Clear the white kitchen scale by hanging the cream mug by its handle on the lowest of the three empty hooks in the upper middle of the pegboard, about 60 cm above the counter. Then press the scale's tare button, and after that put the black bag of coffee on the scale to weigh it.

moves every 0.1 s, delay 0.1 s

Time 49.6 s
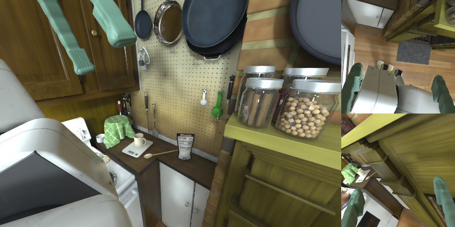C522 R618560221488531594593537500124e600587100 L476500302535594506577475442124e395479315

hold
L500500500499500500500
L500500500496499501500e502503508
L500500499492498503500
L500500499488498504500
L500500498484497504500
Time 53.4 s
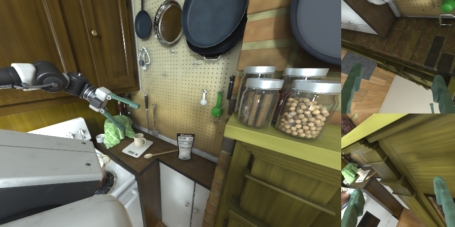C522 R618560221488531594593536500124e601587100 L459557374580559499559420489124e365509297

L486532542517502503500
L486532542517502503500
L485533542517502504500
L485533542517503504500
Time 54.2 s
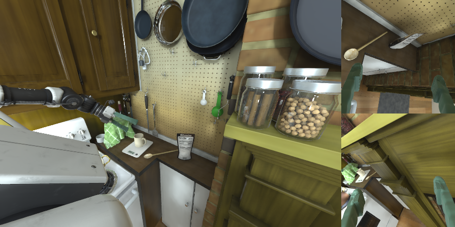C522 R618561221488531594593537500124e600587100 L445586409576562521563441449124e369514317

L484534544517505507500
L485535544517505507500
L485534544518506507500
L486534544518507508500
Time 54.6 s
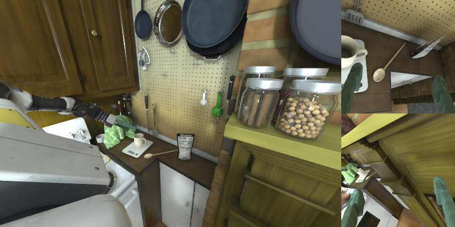C522 R618561221488531594593537500124e600587100 L438601428572563530562462432124e373521330

L488533544517507509500
L490529541516507509500
L492525535515506508500
L495518526511504506500
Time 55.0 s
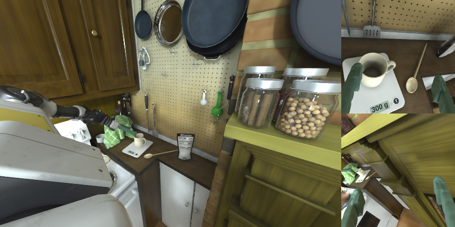C522 R618561221488531594593537500124e600587100 L432615445568563538557488418124e379531343

L497511517507503504500
L499504509504501502500
hold
hold
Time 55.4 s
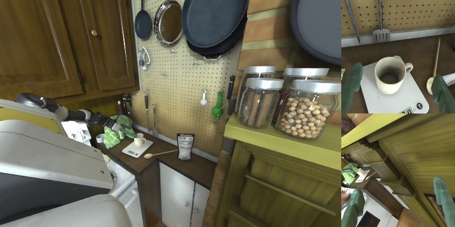C522 R618561221488531594593537500124e600587100 L430620454566563541552501415124e383537348

hold
L500505501
L501511503500499500500
L502520505500498499500
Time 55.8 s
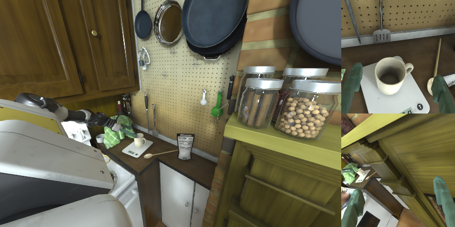C522 R618561221488531594593537500124e600587100 L430621454566563542553501415124e383537348

L502528507500497499500
L504535509500497499500
L506538511500497499500
L509538512500497499500
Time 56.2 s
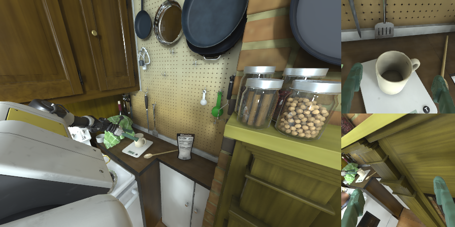C522 R618561221488531594593537500124e600587100 L432632457565562544556501417124e386545352

L511534512
L512526511
L510518509
L507510506
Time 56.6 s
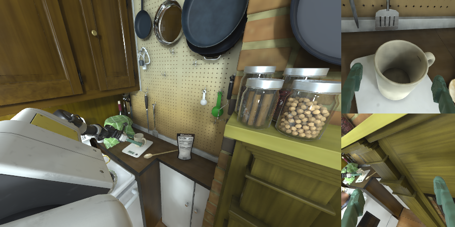C522 R618561221488531594593537500124e600587100 L436647461565561545558500418124e394557358

L504504503
hold
L500500500
hold
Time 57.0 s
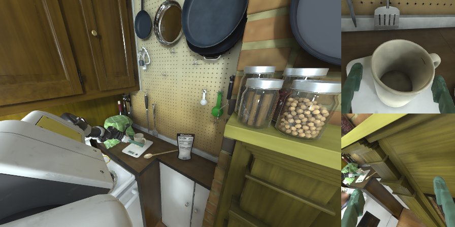C522 R618561221488531594593536500124e600587100 L438649463564561546558500418124e396560360

hold
L500500500500500500460
L500500500500500500460
L500500500500500500460
L500500500500500500460
L500500500500500500460
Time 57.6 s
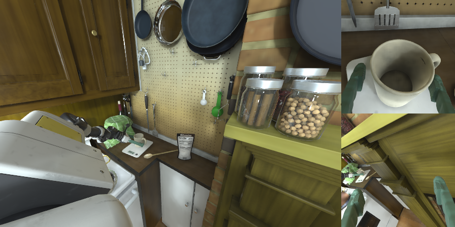C522 R618561221488531594593537500124e600587100 L438649463564561546558500418108e396560360

L500500500500500500460
L500500500500500500460
L500500500500500500490
L500500500500500500490
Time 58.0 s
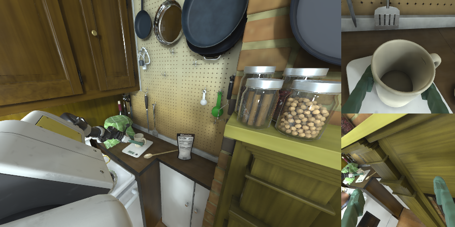C522 R618561221488531594593537500124e600587100 L438649463564561546558500418077e396560360

L500500500500500500490
L501497500
L502492499
L504480498499499499500
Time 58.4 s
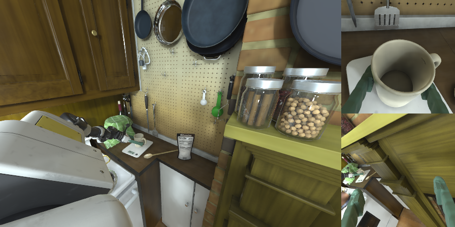C522 R618561221488531594593537500124e600587100 L438649463564562546558500418076e396560360

L506467497497498497500
L510457495495498494500
L514451493494497491500
L518448493493497489500
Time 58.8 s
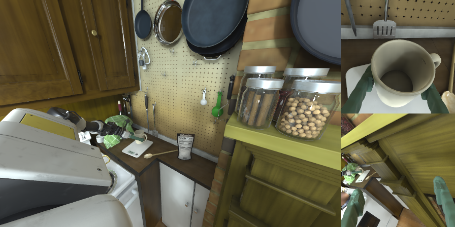C522 R618561221488531594593536500124e600587100 L441637462566560545560494420076e391552356

L520448494492496488500
L522449495491496488500
L523449495491496488500e491493491
L523450496491496487500e493496493
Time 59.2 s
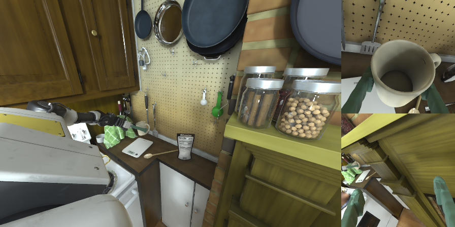C522 R618561221488531594593537500124e600587100 L449615459572554543562475426076e386543352

L523449497492496487500
L523449498492496488500
L523450499491496488500
L523450501491496488500
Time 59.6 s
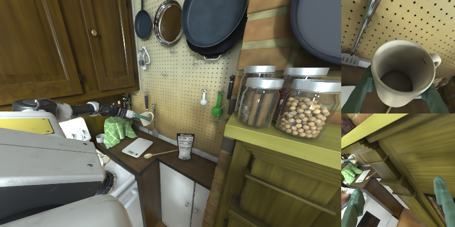C522 R618560221488531594593536500124e601587100 L459594458579546541561455435076e383541349

L522449503492496488500
L521449504492495488500
L519448506492495488500
L518448507492496488500e511508511
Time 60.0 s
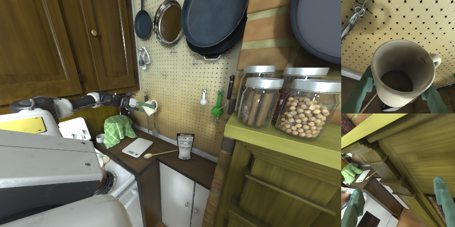C522 R618560221488531594593537500124e600587100 L469572459583537541555437446076e384540350

L516448509492496487500
L514448512492496488500
L511451513492495489500
L509456512493496490500
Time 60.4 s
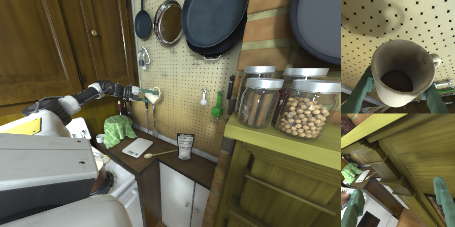C522 R618560221488531594593537500124e601587100 L476550463586527543545421458076e390544356

L506464510496497492500
L506473507497499495500
L504476507497499496500
L504479505498499497500
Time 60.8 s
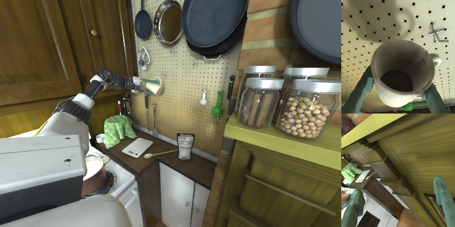C522 R618561221488531594593537500124e600587100 L478535467587521545538414467076e403547365

L503484504499499498500
L501491503
L500496501
hold
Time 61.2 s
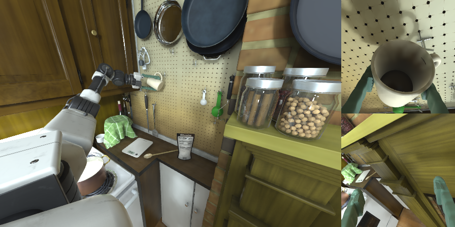C522 R618561221488531594593537500124e600587100 L480528469587519545535412469076e411544368

hold
L500497500
L501495501
L503494503499500500500
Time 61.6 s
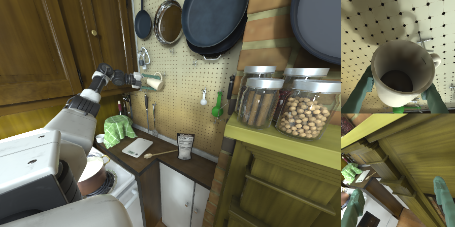C522 R618560221488531594593537500124e600587100 L480528470587519545535412469076e411543368

L505492505
L507492508
L509494509e518477503
Re500500500 L510497510499499501500e518475502
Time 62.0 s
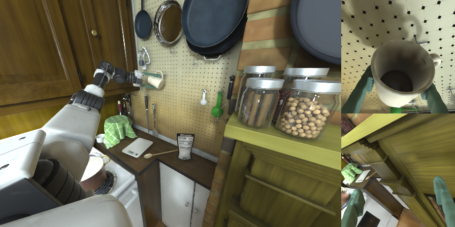C522 R618560221488531594593536500124e601587100 L482525472587519545535411470076e418537370

L510500511e518478500
L508506511e514489502
L508503508e506498502
L507510505e499510502
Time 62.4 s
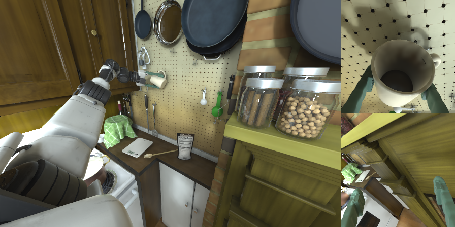C522 R618560221488531594593537500124e600587100 L486525476587520545536411470076e424528371

L504509503e494513501
L501508501e493512500
L501504499e496508500
Le497505501
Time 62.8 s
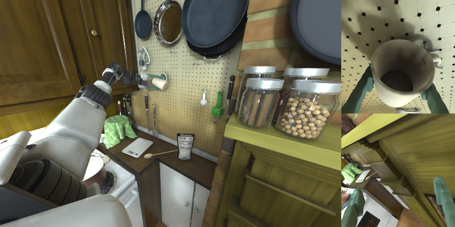C522 R618560221488531594593536500124e601587100 L488529478587520545536411471076e423533371

hold
L500500500
hold
hold
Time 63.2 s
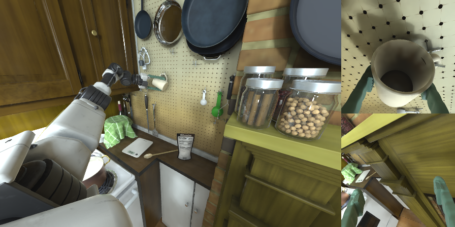C522 R618561221488531594593537500124e600587100 L488530478587520545536411470076e423534372

L500500500500500500532
hold
hold
hold
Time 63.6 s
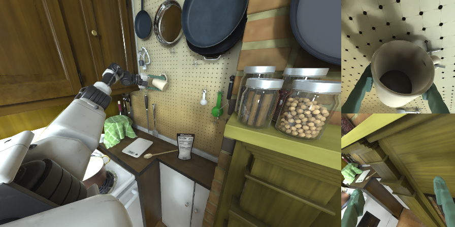C522 R618561221488531594593537500124e600587100 L488530478587520545536411470085e423534372

hold
hold
hold
hold
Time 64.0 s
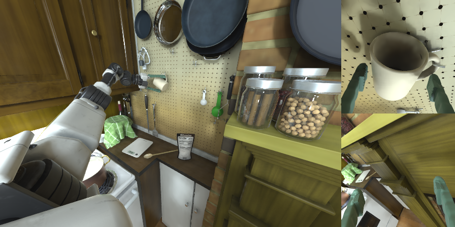C522 R618561221488531594593537500124e600587100 L488530478587520545536411470108e423534372

hold
L498501496
L495501491
L488501485
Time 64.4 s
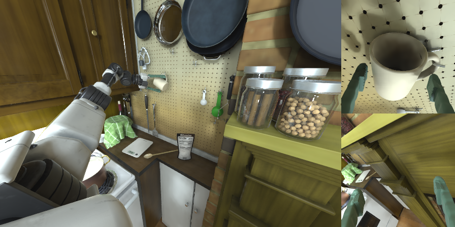C522 R618561221488531594593537500124e600587100 L488530477587520545536411471108e421535372

L484500480
L480501475
L479503471500500501500
L478507469501500503460
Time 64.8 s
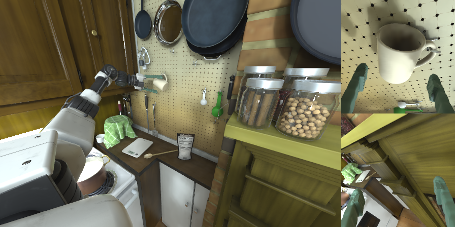C522 R618561221488531594593537500124e600587100 L482531469587520546536411471108e407544366

L477514467503500506460
L477525468503500509460e456493463
L478534472504500512500e464495466
L480541477504499513460e472496470
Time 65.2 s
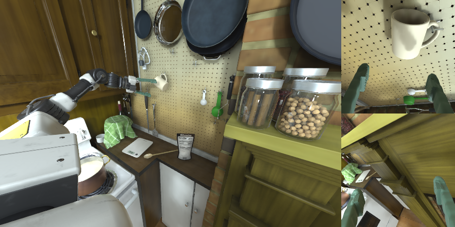C522 R618561221488531594593537500124e601587100 L472537456584527548544416469097e385544351

L481546481504498514460e476496472
L482547483504498514460e480497475
L483549485504499514460e484496478
L484550487504499514460e487497481
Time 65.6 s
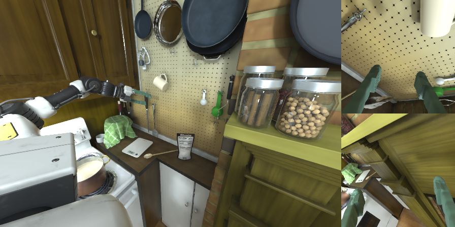C522 R618560221488531594593537500124e600587100 L463556447576539552561429465056e374542338

L484550488504498514460e489497483
L485549489504498514472e491498486
L485550490504498514500
L486551491504498514500
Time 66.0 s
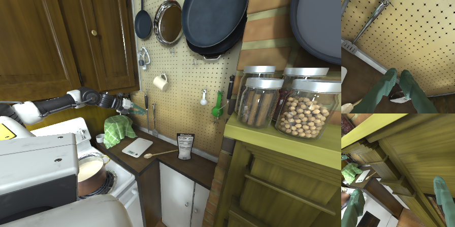C522 R618560221488531594593536500124e601587100 L457577442565550557575445463000e369541331

L486551492504498514500
L486551492504498514500
L486551493505498514500e500501500
L487551494505498513500e501504503
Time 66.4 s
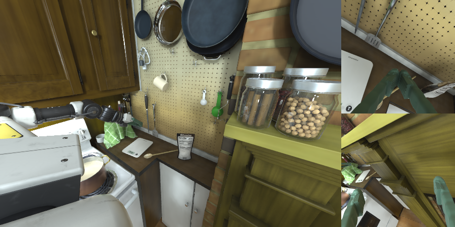C522 R618561221488531594593537500124e600587100 L451599438552558562585464462000e368539328

L487550495504498513500e504503507
L487551496504498514500e506503511
L488552496504498513500e509505515
L489550498504498511500e511506518
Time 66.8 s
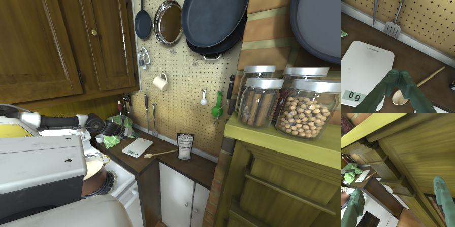C522 R618560221488531594593537500124e601587100 L445621436538563568592485463000e369540331

L489551498503498509500e512509519
L490545500502499506500e512510518
L491539499
L494528500500499501500
